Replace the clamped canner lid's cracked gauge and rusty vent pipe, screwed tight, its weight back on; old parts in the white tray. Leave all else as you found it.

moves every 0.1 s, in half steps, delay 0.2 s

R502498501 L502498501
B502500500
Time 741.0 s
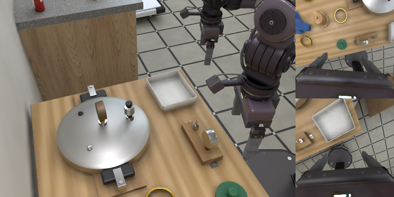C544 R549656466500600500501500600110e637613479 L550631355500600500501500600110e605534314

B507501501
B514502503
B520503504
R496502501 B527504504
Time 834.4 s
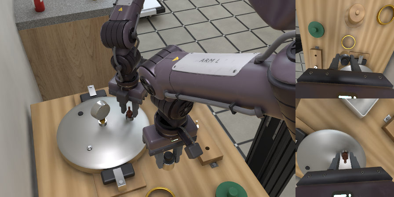C544 R482677413500600500590500457031e503568473 L509653351500600500407500464032e538542297

R502498499500594500500
R501498502500602500500
R501498504500602500500
R503498503500602500500
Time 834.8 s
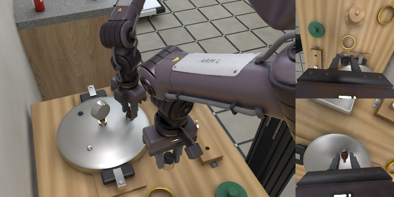C544 R483677413500600500556500417031e505574475 L509653350500600500407500463032e539542297

R502498501501602502500
R502500501501602502500
R502500501500602500500
R501498504500602500500
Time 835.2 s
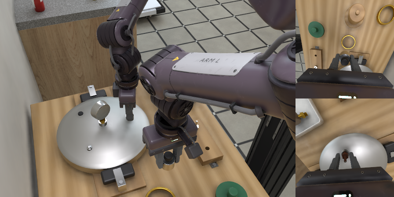C544 R483677413500600500481500402031e509580476 L509653351500600500407500464032e539542297

R501498504500602500500
R502500501500602500500e514518498
R502498501500602500500
R502498501500602500500
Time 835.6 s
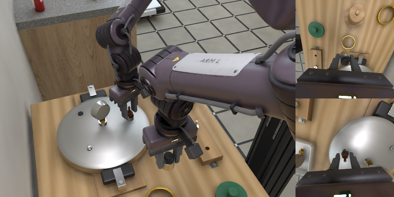C544 R482677413500600500423501436031e512584477 L509653350500600500407500463032e539542297

R502500501500602500500
R502498501500602500500
R503498503500578500500
R503498503500536500500
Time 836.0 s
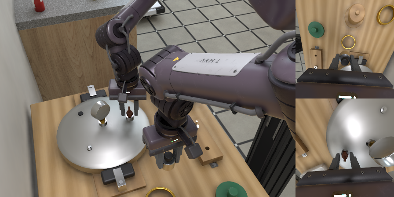C544 R482677413500600500402500519031e517590477 L509653351500600500407500464032e539542297

R501498502
hold
hold
R502498501501500502469
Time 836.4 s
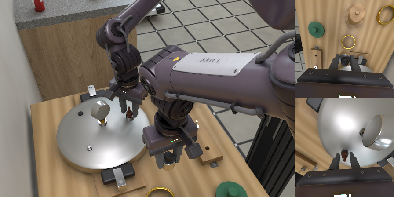C544 R482677413501600500410501544031e518591477 L509653351500600500407500463032e539542297

hold
hold
hold
hold
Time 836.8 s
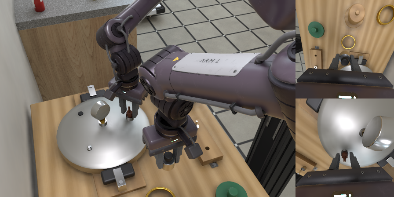C544 R482677413500600500410500544021e518591477 L509653351500600500407500463032e539542297

hold
R502500501500474500500
R502498501500430500500
R502498501498402501500
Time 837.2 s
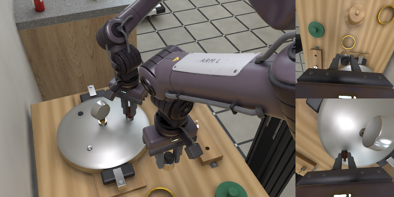C544 R482677413500600500410500544017e518591477 L509653351500600500407500463032e539542297

R502498501500392500500
R503498503500392500500
R503498503500392500500
R505498503500390500500
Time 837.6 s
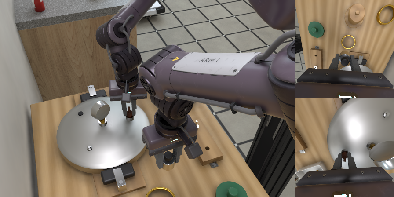C544 R482677413500600500405500469017e513586477 L509653351500600500407500464032e539542297

R505496503500392500500
R505496503500392500500
R505496503500390500500
R505496503500390500500
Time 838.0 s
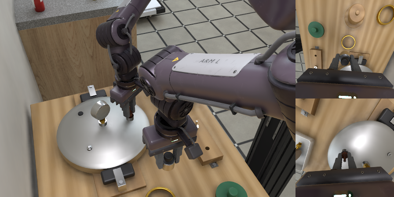C544 R482676413500600500459500409017e509580477 L509653350500600500407500463032e539542296

R505496503500392500500e479464485
R506496505500392500500
R506494505500392500500
R506494505500390500500
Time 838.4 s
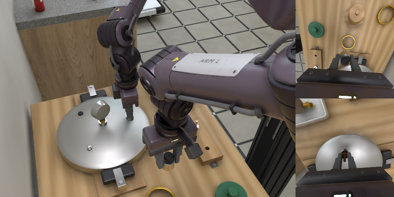C544 R482676412500600500530500405017e506575475 L509653350500600500407500463032e539542296

R506494505500390500500
R504494505501392502500
R504494505501392502500
R504494505500392500500
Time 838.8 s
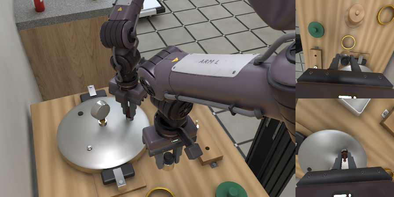C544 R482676412500600500595500468017e502566472 L509653350500600500407500463032e539542297

R504494505502392499500
R504492505501392502500
R504492505501390502500
R502492506502416501500
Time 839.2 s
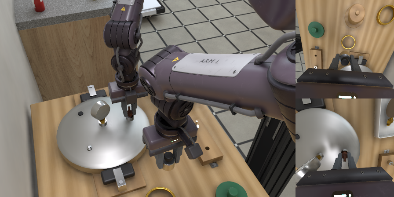C544 R482676412500600500587500549017e499559468 L509653350500600500407500463032e539542297

R502492506502460499500
hold
hold
R501498504501502502500
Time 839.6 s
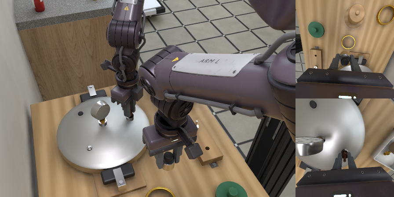C544 R483676412500600500554500584017e499555465 L509653350500600500407500464032e538542297

hold
hold
R501474504
R507452508
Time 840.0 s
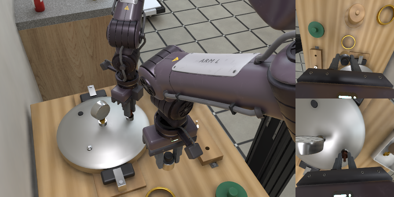C544 R483675412500600500554500584017e499555465 L509653351500600500407500464032e538542297

R530456525500504500500
R556472548500508500500
R570490563500510500500
R576504569500510500500
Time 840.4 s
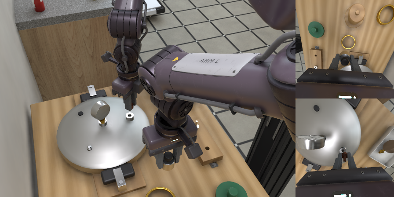C544 R487668416500600500555500583017e497548474 L509653351500600500407500464032e538542297

R579510571500508500500
R578510569500508500500
R580510568499510498500e518514568
R580510568499510498500e529530579
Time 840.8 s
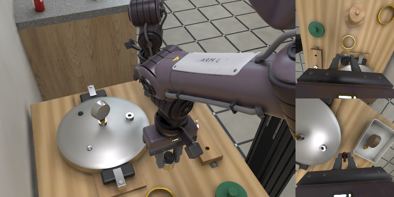C544 R501668430499600500560500580017e498548484 L509653351500600500407500464032e539542297

R579510571500510500500e540538588
R574510568500508500500e543532577
R562508555500506500500e539522562
R544504537500506500500e532516547
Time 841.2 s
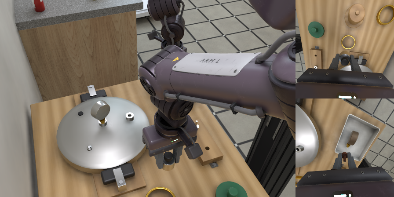C544 R521671447500600500567500574017e507555506 L509653351500600500407500463032e539542296

R522502519e520510525
Re506504507
hold
hold
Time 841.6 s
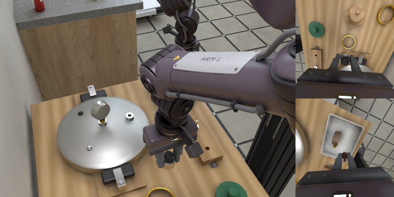C544 R528672454500600500569500572017e512558513 L509653351500600500407500463032e539542297

R502498501
hold
R502510501
R502530501
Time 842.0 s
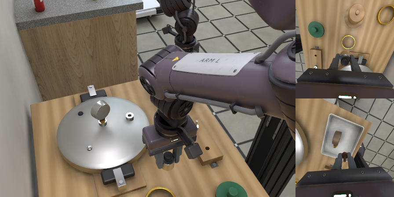C544 R528672453500600500569500572017e512558513 L509653351500600500407500464032e539542297

R504546501
R502554499
R502556499
R502550501
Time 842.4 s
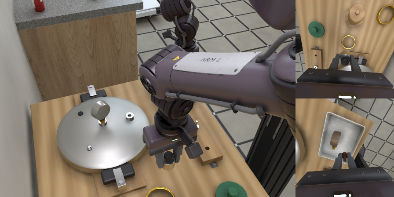C544 R528680453500600500569500572017e512563510 L509653351500600500407500463032e539542297

R502540501
R502528501
R502516501
hold
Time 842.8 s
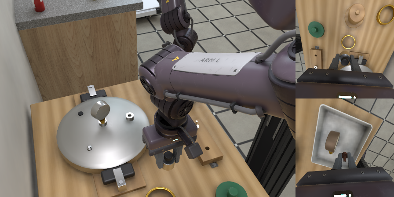C544 R528690453500600500569500572017e512568506 L509653351500600500407500464032e539542297

hold
R500500500501500502517
hold
hold
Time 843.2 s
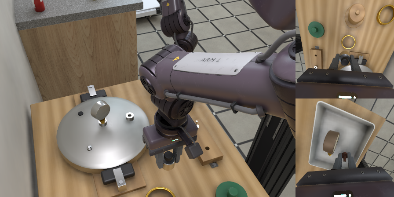C544 R528691453500600500569500572017e512569506 L509653351500600500407500463032e539542297

hold
R502500501
hold
R502494501
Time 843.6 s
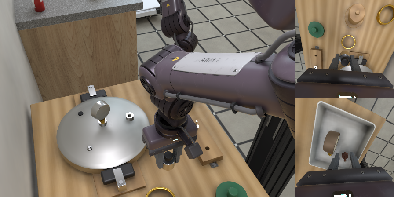C544 R528692453499600500569500572034e512569506 L509653351500600500407500464032e539542297

R502474501
R501452502
R502430499
R503418489
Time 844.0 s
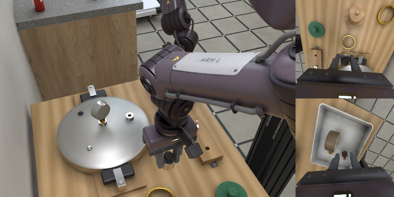C544 R528686453499600500569500572034e512566508 L509653351500600500407500464032e539542297

R509438460
R517466430
R520484411
R521494406500498500500
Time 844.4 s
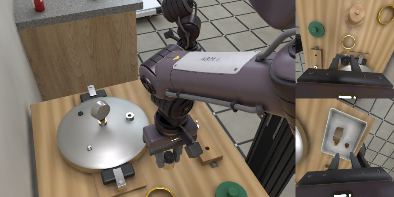C544 R530673445499600500569501572034e509562504 L509653351500600500407500463032e539542297

R521496406
R521496408
R522496412
R520496417
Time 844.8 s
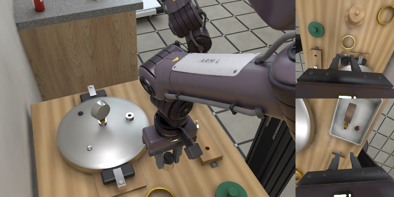C544 R534672424499600500569500573034e504570484 L509653350500600500407500463032e539542297

R516496433
R512498455
R506498479
hold
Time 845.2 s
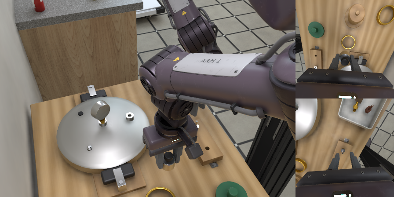C544 R537671409499600500569500573034e505574469 L509653350500600500407500463032e538542297

hold
hold
hold
hold
